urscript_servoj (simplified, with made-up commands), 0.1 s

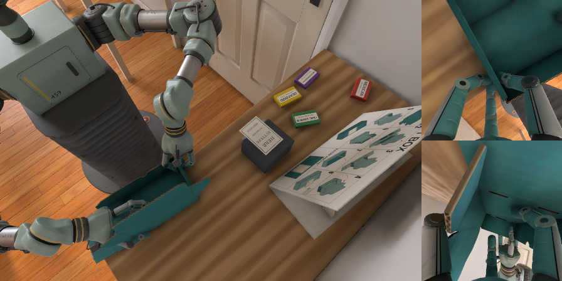R joints 67 37 -57 93 -109 70 55, 599 -59 41, 29 74 -61, -90 43 9, 75, tips 0 -46 146, 36 26 146, -40 24 146. L joints 105 38 -104 104 -107 75 -51, 544 126 28, 23 -26 -94, -12 -96 24, 5, tips 0 17 144, 6 -4 143, -5 -5 143. Torso joints 204. Base. Camera 854 57 804, -37 23 -90, 65 76 -7
right: servoj([1.1702, 0.6371, -0.9957, 1.6283, -1.9012, 1.2153, 0.9569])
right: rq_move(120)
right: set_thumb([0.000, -0.046, 0.146])
right: set_index([0.036, 0.026, 0.146])
right: set_middle([-0.040, 0.024, 0.146])
left: servoj([1.8257, 0.6716, -1.8095, 1.8115, -1.8637, 1.3023, -0.8918])
left: rq_move(246)
left: set_thumb([0.000, 0.017, 0.144])
left: set_index([0.006, -0.004, 0.143])
left: set_middle([-0.005, -0.005, 0.143])
set_torso([0.204])
set_base([0.000, 0.000, 0.0000])

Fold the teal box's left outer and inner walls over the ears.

right: servoj([1.1508, 0.6372, -1.0059, 1.6562, -1.9697, 1.1788, 1.0177])
right: rq_move(61)
right: set_thumb([0.000, -0.047, 0.146])
right: set_index([0.090, 0.021, 0.136])
right: set_middle([-0.044, 0.026, 0.147])
left: servoj([1.8238, 0.6705, -1.8058, 1.8063, -1.8569, 1.2998, -0.8979])
left: rq_move(255)
left: set_thumb([0.000, 0.005, 0.138])
left: set_index([-0.009, 0.006, 0.133])
left: set_middle([0.008, 0.005, 0.133])
set_base([0.000, 0.000, -0.0002])
